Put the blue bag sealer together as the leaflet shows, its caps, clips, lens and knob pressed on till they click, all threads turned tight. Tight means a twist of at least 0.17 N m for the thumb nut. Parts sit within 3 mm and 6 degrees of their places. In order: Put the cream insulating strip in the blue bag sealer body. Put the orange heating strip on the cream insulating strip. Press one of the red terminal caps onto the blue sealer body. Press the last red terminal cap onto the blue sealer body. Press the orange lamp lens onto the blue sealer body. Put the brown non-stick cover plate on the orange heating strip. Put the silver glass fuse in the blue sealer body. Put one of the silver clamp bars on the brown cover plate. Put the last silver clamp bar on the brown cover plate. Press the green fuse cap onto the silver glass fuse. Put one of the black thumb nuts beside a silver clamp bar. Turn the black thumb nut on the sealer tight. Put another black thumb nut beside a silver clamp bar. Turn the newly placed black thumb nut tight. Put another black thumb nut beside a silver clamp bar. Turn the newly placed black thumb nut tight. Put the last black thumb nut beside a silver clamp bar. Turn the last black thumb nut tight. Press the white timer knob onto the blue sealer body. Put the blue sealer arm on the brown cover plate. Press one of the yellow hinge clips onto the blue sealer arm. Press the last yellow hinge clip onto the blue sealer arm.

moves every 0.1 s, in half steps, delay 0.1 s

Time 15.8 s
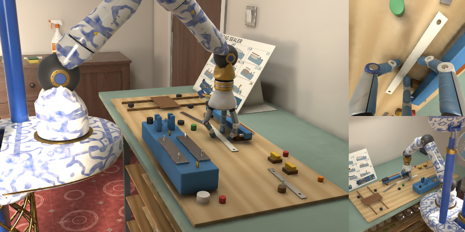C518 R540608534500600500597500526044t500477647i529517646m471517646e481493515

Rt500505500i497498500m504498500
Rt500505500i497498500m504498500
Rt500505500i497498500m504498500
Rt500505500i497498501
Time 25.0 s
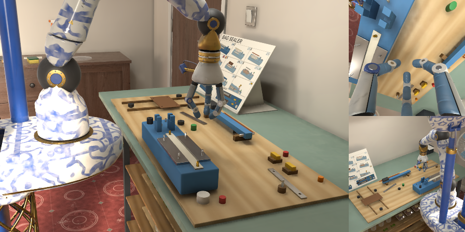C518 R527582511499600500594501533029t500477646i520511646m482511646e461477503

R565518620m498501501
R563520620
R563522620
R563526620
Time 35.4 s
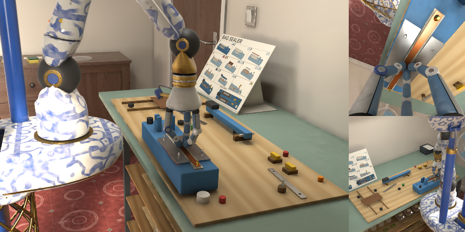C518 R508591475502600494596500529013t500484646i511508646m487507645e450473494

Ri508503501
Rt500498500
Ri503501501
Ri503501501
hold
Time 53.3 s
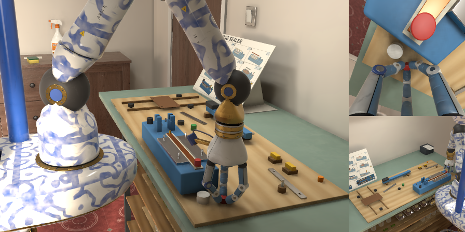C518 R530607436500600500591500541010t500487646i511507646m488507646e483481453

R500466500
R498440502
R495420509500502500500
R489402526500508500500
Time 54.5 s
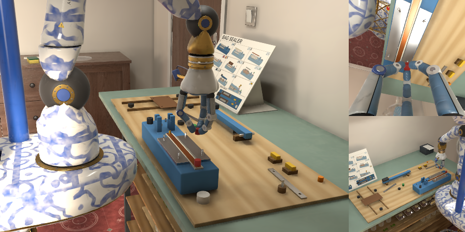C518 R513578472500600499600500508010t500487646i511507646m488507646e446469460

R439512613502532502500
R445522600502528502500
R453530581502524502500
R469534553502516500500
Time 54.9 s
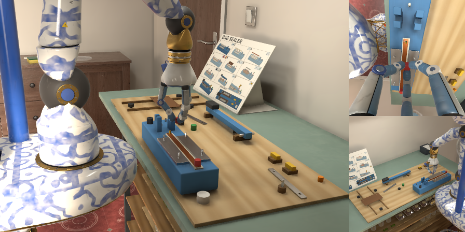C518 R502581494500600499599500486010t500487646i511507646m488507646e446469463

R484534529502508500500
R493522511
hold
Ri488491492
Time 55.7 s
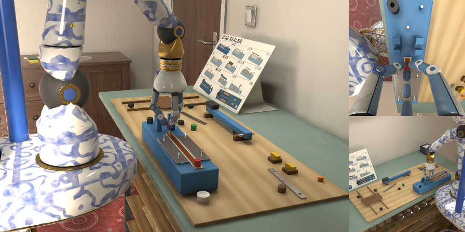C518 R499586499500600500598500481010t500487646i512506646m488507646e449469465

R502518502
R500514500
R500508500i487493492m511492493
hold
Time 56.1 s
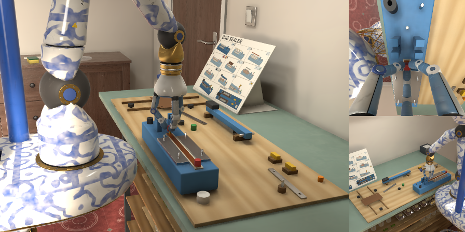C518 R499589500500600500598500481010t500487646i512506646m488507646e451470467

hold
hold
hold
R500504500t500515491i482489488m519490488
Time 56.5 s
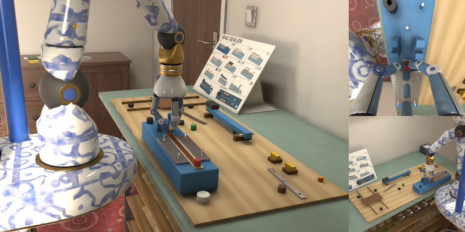C518 R499590500500600500598500481010t500487646i511506646m487506646e451470467

R500510500t500518489i478487485m522488485
R500514500m523488485
R500512500
R500514500t500516491
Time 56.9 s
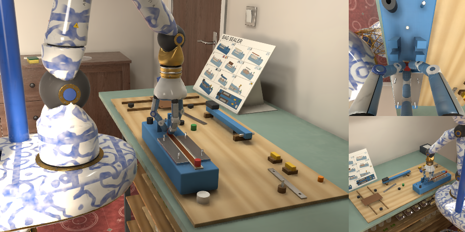C518 R499591500500600500598500481009t500489645i512506646m488506646e453470467

R500516500
hold
hold
R502512502
R502514502
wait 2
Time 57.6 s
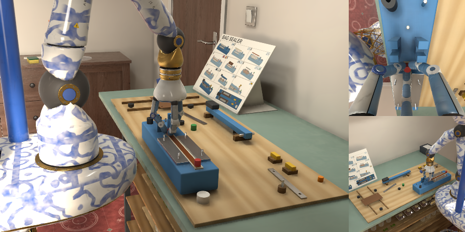C518 R499592500500600500598500481009t500489645i511506646m488506645e453470468

R500506502
R500502502
R502496502
R502492502
hold
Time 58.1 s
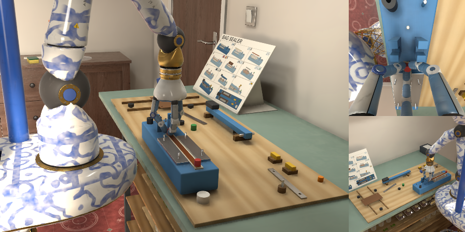C518 R499592500500600500598500481009t500489645i512506646m488506646e453470467

Rt500516491i477488484m523488484
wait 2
R500500502t500508496i488494493m513493493
R500502502t500501500i499500500m501500500
Rt500499500i501500500m499500500
Rt500498500i501501500m499501500
Rt500498499i502501499m499501499
Rt500497500i502501500m499501500
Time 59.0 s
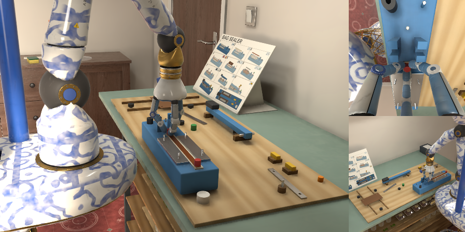C518 R499592500500600500598500481015t500486645i513506646m485507646e453470467

Rt500497500i503501500m498501499
Rt500498500
hold
Rt500499500i501502500m500501500
R500496500t500498501m500501501
R502480500i501502501
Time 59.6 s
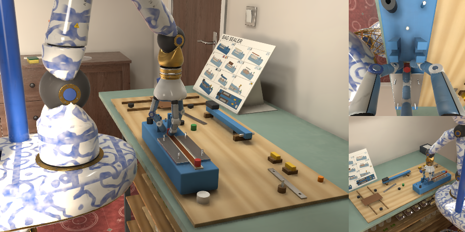C518 R499591500500600500598500481020t500483645i516508646m483509646e453470467

R504458497t500498501
R511428494m500501500
R529410490i500501500
R567434476
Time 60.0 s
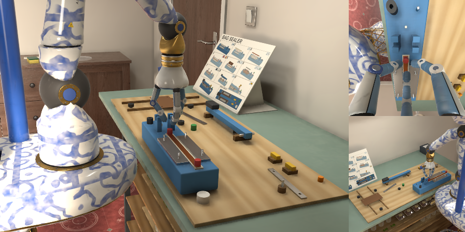C518 R501578499501600500598499481022t500481646i517509647m483510647e445469463

R604478461
R627512454
R627528452
R627534452
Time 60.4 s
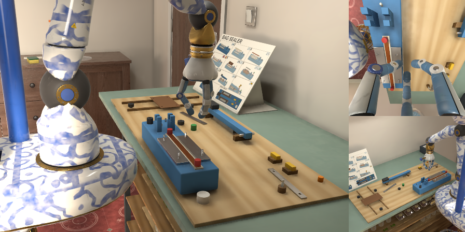C518 R525577490499600500598501481023t500481646i517510647m483510646e460472466

R629536452
R629536452
R629536452500500498500
R629536452
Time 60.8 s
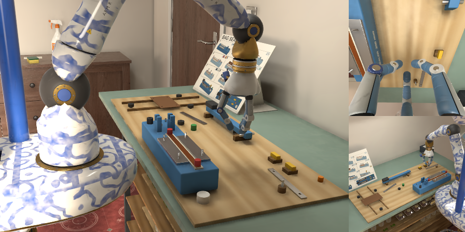C518 R551584480499600500598501481023t500481646i517510647m483510646e482481468

R629536452
R627538452
R627540452
R619540455
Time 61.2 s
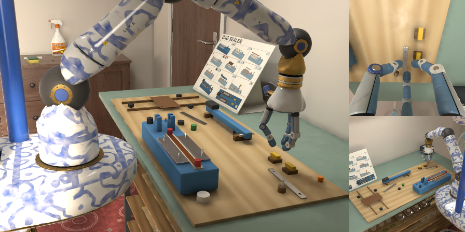C518 R577592470498600500598502481023t500481646i517510647m483510646e503499465

R608540461
R583536470
R552530481
R525516492
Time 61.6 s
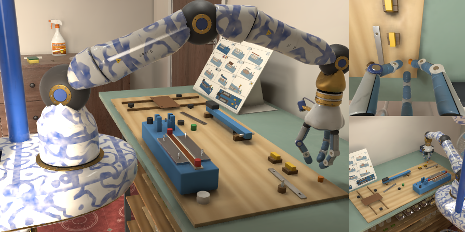C518 R594599463499600500598501481023t500481646i517510647m483510646e515518462

hold
R502502500
hold
hold
hold
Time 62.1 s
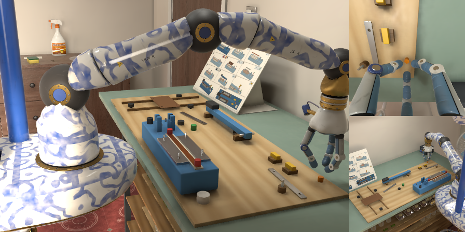C518 R595599463500600500598500481023t500481646i517510647m483510646e516519462

R500510500
R502522498
R502530498
R500528500t500502500i498498500m502499500
R500524500t500504500i496497500m504497500
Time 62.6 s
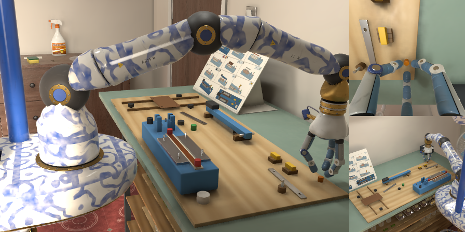C518 R596604463500600500598500481023t500481646i517510647m483510646e517522462

R500518500t500504500i496497500
R500510500t500504500i495498500m504497500
Rt500504500i495498500m504498500
Rt500504500i495498500m504498500
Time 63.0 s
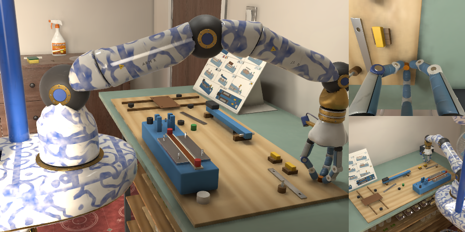C518 R596607463500600500598500481013t500486646i512507647m487507647e517523462

Rt500502500i499499500m501500500
Rt500503498i494496497m506497497
Rt500507496i489494493m511494493
Rt500510494i485492490m514492491
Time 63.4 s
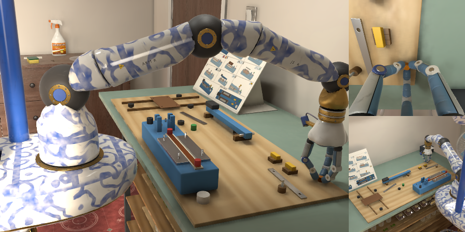C518 R596607463500600500598500481009t500487646i511506647m489506647e517523462

Ri486492491
Ri487493492
hold
R500498500
R498486500
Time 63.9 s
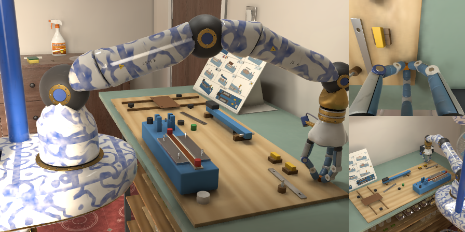C518 R596607463500600500598500481008t500487646i510506646m489506646e517523462

R492470503
R472456514
R447448528
R425442541
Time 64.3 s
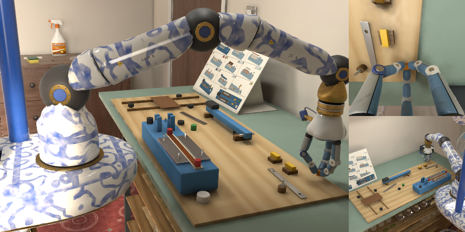C518 R592601465500600500598500481008t500487646i510506646m489506646e512512464

R408436549
R401436554
R399440555
R397442555
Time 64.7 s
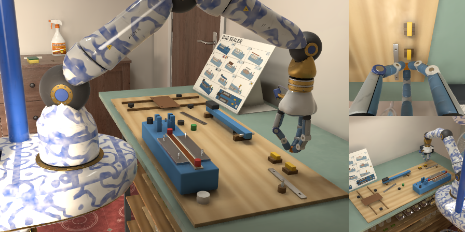C518 R573588475501600500598499481008t500487646i510506646m489506646e496492468

R395442555
R395444557
R397446557
R397446557
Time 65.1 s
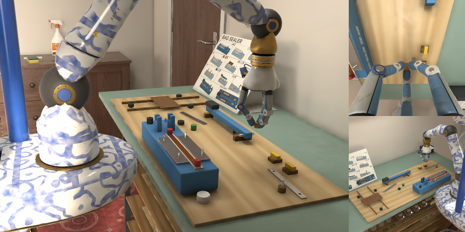C518 R552577487501600500598499481008t500487646i510506646m489506646e477479470

R395446557m512492493
R393450557
R391454558
R391464560
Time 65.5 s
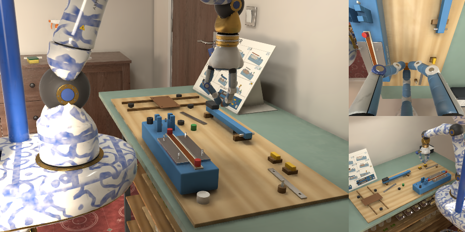C518 R530566499501600500598499481008t500487646i509506646m489505646e459472468

R389474560
R389496560i489492493
R393518559
R406554551
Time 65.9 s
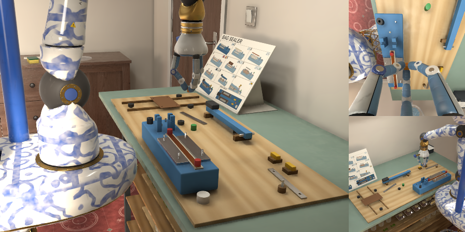C518 R507563511501600500598499481008t500487646i510506646m489505646e447469465

R425582541
R451596527
R474590516
R487570506
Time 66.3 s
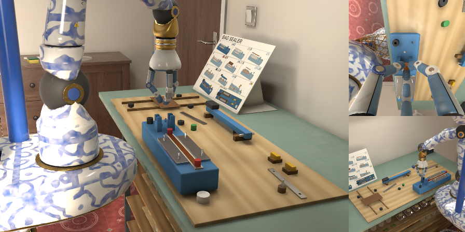C518 R493580519500600499598500481008t500487646i510506646m489505646e451470470

R494548503
R498524500
hold
hold
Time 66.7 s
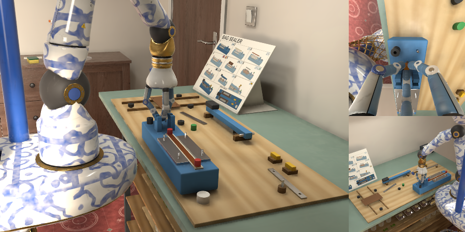C518 R492589519500600500598500481008t500487646i510506646m489505646e454471473

hold
hold
R504508499
R504514499
R504516499
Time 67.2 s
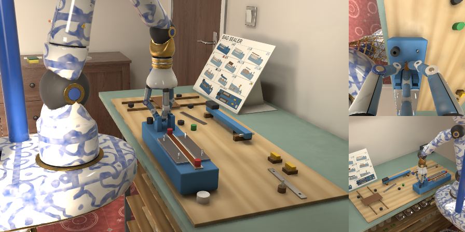C518 R493590519500600500598500481008t500487646i510506646m489505646e455472474

R502512500
R500508500i489491493m513494493
hold
hold
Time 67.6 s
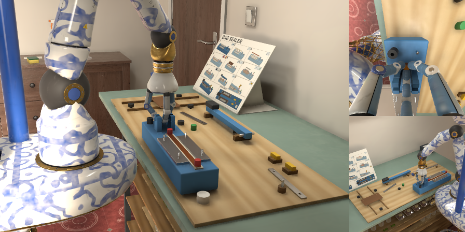C518 R493592519500600500598500481008t500487646i510505646m489505646e456472475

hold
hold
Rt500505498i493497497m506496497
Rt500499500i499501500m499500500
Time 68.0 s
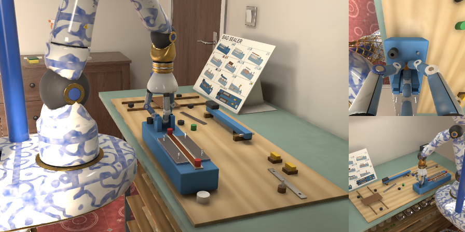C518 R493592519500600500598500481008t500487646i511504646m490506646e456472475

Ri500501500
Rt500499500i501501500m498501500
Rt500498499i502501499
Rt500497500i502501500m498501500
